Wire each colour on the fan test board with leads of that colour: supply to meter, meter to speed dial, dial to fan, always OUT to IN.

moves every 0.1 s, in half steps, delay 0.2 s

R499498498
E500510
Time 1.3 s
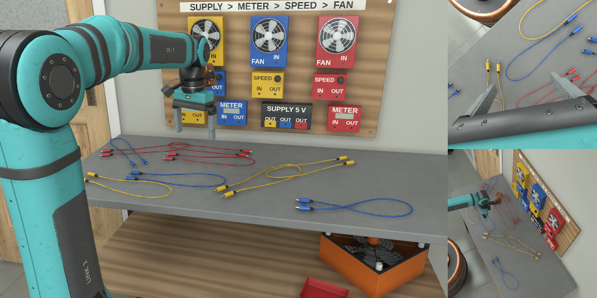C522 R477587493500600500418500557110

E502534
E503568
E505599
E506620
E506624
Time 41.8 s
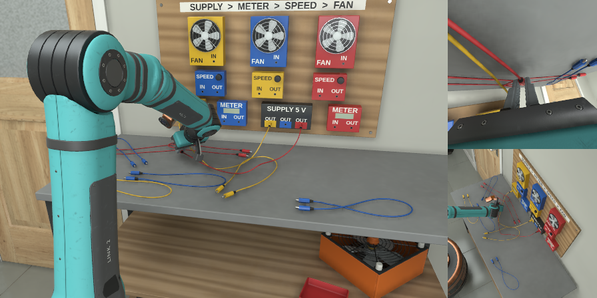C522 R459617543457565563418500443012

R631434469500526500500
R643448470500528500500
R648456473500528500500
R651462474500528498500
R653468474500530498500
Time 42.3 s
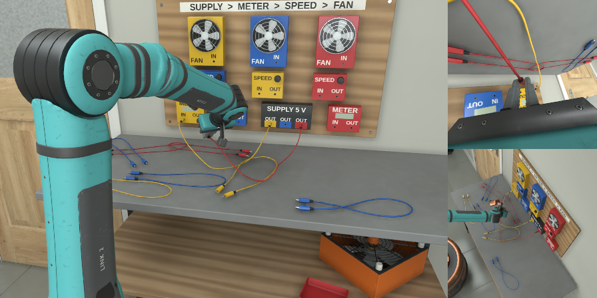C522 R486602536468565569409499459012

R653472476500530498500
R655478477500530498500
R655482480500528500500
R656488483500528500500
R658492487502528498500
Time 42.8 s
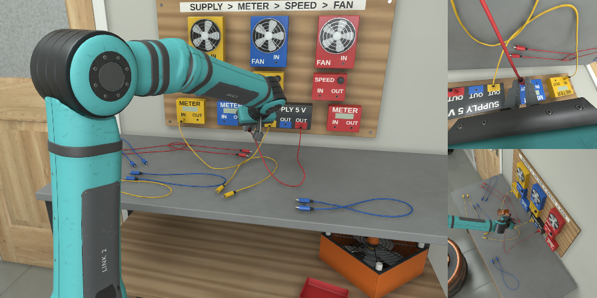C522 R521595531484565574402500480012

R658498491502530498500
R657504496500530498500
R658508500500528500500
R658514508500528498500
R653520515501528498500
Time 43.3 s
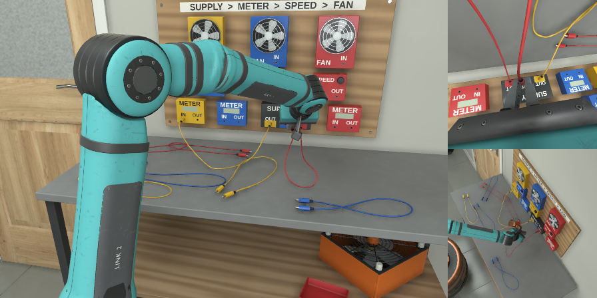C522 R557595529501565576400499501012

R638524532501526497500
R618526549502520499500
R584524558500514500500
R552518558
R523508540501504497500
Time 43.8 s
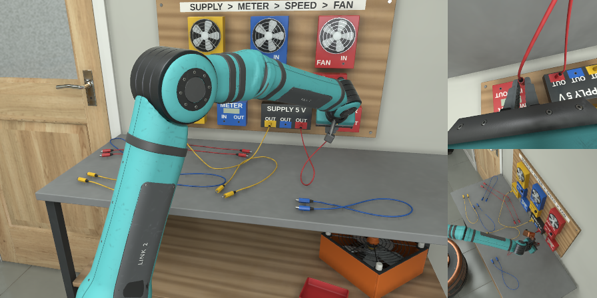C522 R589600535514565575402499520012

hold
hold
hold
hold
hold
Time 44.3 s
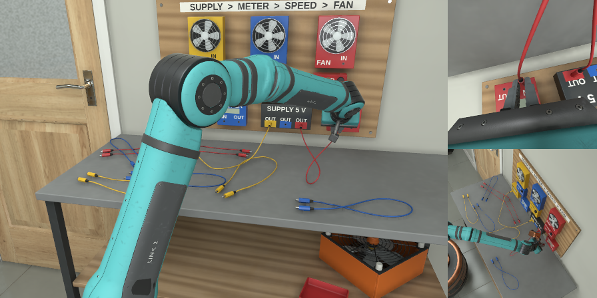C522 R594602541517565574403500522012

hold
hold
R496496500
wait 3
R499496507
R500496513
R500496518
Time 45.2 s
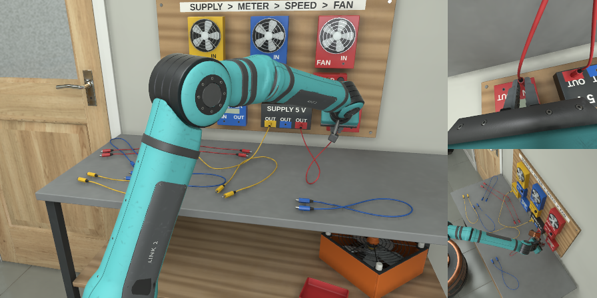C522 R593602541517565574403500522012

R500496513
R499496512
R500496513
R502496517
R503496519
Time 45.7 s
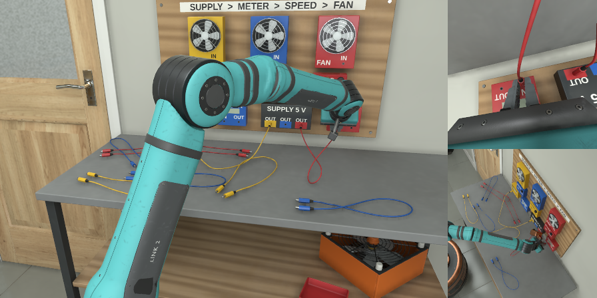C522 R594602545517565574403500522012

R503496521
R502496521
R503498519
hold
hold
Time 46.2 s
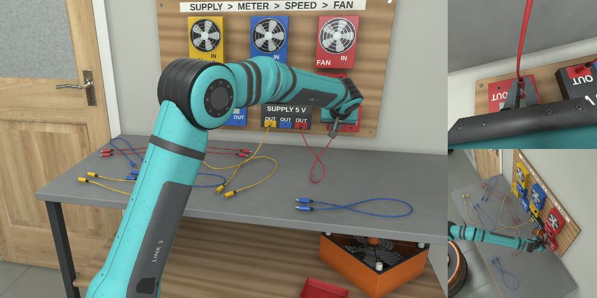C522 R595602548516566574402499522012

R499498503
R498498496
R497498495
hold
hold
R496496497500498500512
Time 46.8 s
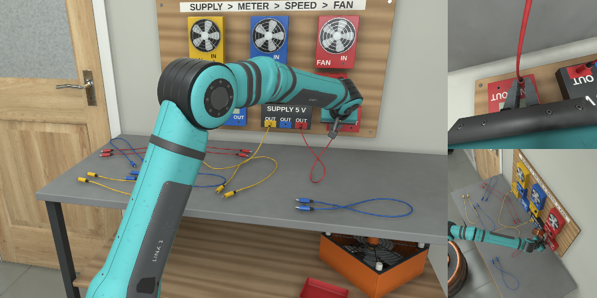C522 R595602548517565574402500522012

hold
hold
R497498499
R496494497
R489478481497502499500
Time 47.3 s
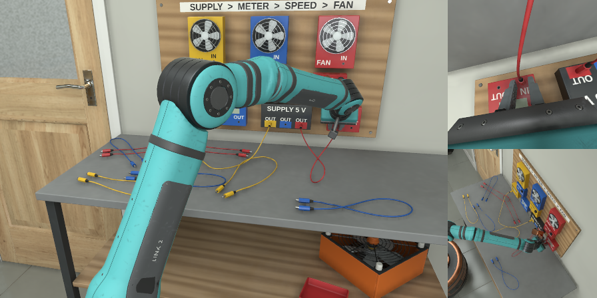C522 R595602548516565575402500522024

R478458464497506499500
R454438447498514501500
R431432439498522501500
R406440443498532501500
R393454451496540500500
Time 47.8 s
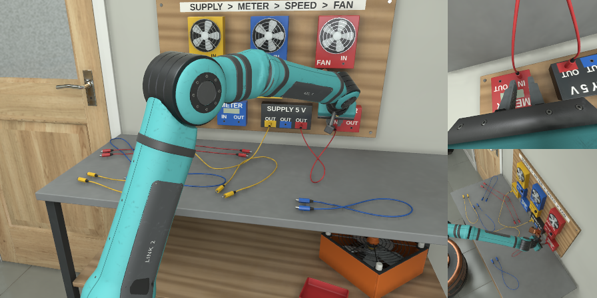C522 R590594541520566573404500527024

R387470462496542501500
R390480468496542501500
R394490473498540501500
R400496476500540500500
R401502480500538500500
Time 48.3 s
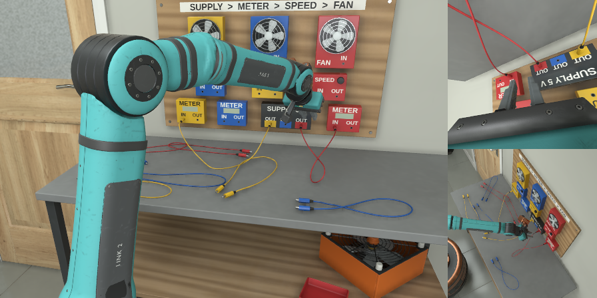C522 R566586531540568562416500555024

R401506481500538500500
R396514485502540501500
R392522489503544499500
R388530494503548499500
R388536501502552496500
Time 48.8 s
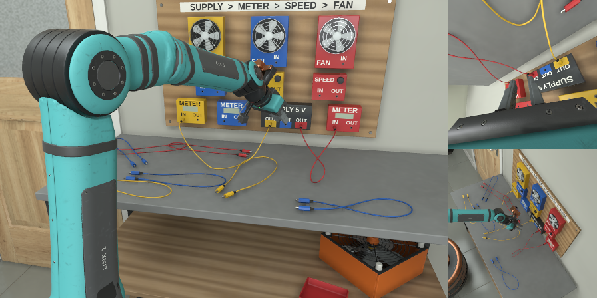C522 R543588527557567547437500577024

R394542513501554498500
R402548526501556498500
R417554536500554498500
R432560540500548500500
R454562532500536500500
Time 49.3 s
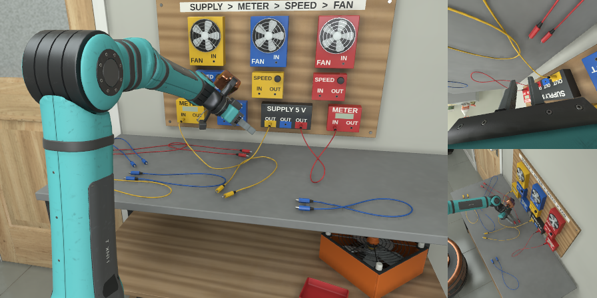C522 R519598530572566521473500596024

R473556522500524500500
R489536507
hold
hold
hold
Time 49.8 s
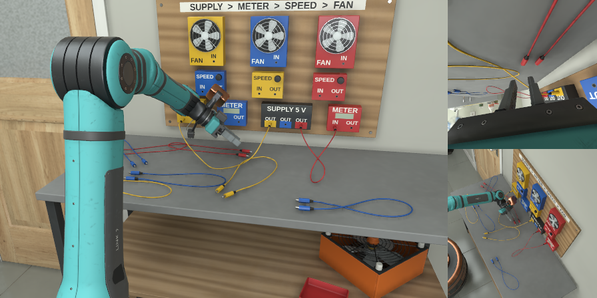C522 R510610536576565504495500600024

R500498498
hold
hold
R502498498
R503498495
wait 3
